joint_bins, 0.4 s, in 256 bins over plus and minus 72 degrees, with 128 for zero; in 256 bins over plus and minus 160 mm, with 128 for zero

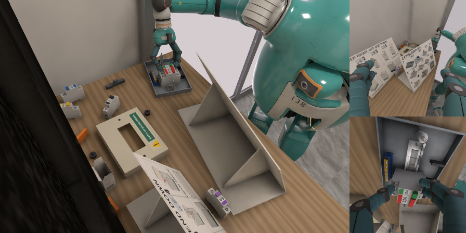R joints -45 32 67 124 -90 100 11, 56 -529 74, 25 23 -94, -78 62 -6, 50, tips 0 -34 145, 12 30 146, -12 36 147. L joints 69 50 -4 93 -60 91 -123, 452 117 412, -9 -91 -40, -100 10 0, 126, tips 0 75 145, 12 -74 147, -12 -74 147. Torso joints 468. Base. Camera 797 -256 739, -60 -17 -78, -36 93 7

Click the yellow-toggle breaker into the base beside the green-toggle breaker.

126 131 133 128 134 130 130 104 128 128 128 128 129 128 128 128 128 128 128 128 128 128 128 128 255 128 128 128 128 128 128 128 128 128 128 128 128 128
